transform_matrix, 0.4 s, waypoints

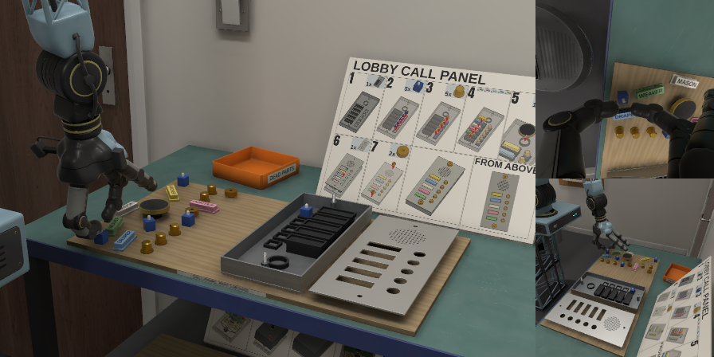R 469 9 43, 17 2 -98, 98 10 18, 17, tips 0 -21 158, 30 124 157, 0 19 160, -30 124 157. Camera -432 -747 557, 84 41 -35, 44 -90 1
matrix: -0.103 0.979 0.175 0.469 0.995 0.101 0.018 0.009 0.000 0.175 -0.984 0.043; gripper: 0.017; thumb: 0.000 -0.021 0.158; index: 0.030 0.124 0.157; middle: 0.000 0.019 0.160; ring: -0.030 0.124 0.157

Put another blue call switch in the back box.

matrix: -0.103 0.979 0.176 0.470 0.995 0.102 0.018 0.011 0.000 0.176 -0.984 0.024; thumb: 0.000 -0.022 0.158; ring: -0.030 0.125 0.157
